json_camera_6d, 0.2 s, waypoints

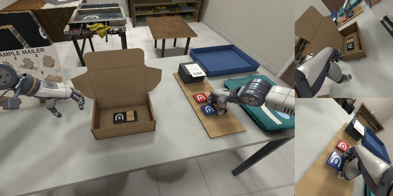R 317 46 682, 0 69 72, -22 -70 67, 50, tips 16 13 125, 21 79 126, 4 78 125, -12 78 122, -27 75 109. L -289 47 539, 0 69 72, -85 38 -36, 62, tips 15 -8 124, 21 -85 125, 4 -86 125, -13 -86 121, -28 -88 109. Base. Head -12 46. Camera 553, 0 -69 -72
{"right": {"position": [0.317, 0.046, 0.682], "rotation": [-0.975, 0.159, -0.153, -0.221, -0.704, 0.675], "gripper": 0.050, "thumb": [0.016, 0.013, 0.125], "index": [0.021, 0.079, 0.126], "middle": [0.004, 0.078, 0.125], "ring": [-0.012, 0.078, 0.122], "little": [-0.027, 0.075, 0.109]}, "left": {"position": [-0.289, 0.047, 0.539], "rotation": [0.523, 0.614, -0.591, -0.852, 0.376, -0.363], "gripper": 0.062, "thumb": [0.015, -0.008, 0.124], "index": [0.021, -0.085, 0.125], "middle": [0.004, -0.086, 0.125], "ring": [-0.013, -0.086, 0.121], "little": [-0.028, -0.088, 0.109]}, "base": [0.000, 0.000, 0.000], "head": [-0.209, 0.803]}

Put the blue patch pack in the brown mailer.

{"right": {"position": [0.317, 0.027, 0.662], "rotation": [-0.975, 0.159, -0.152, -0.220, -0.704, 0.675], "gripper": 0.035, "thumb": [0.016, 0.024, 0.123], "index": [0.021, 0.072, 0.124], "middle": [0.004, 0.073, 0.124], "ring": [-0.012, 0.077, 0.121], "little": [-0.027, 0.074, 0.109]}, "left": {"position": [-0.289, 0.047, 0.539], "rotation": [0.523, 0.614, -0.591, -0.852, 0.376, -0.363], "gripper": 0.062, "thumb": [0.015, -0.008, 0.124], "index": [0.021, -0.085, 0.125], "middle": [0.004, -0.085, 0.125], "ring": [-0.012, -0.086, 0.121], "little": [-0.028, -0.087, 0.109]}, "base": [0.000, 0.000, 0.000], "head": [-0.209, 0.803]}
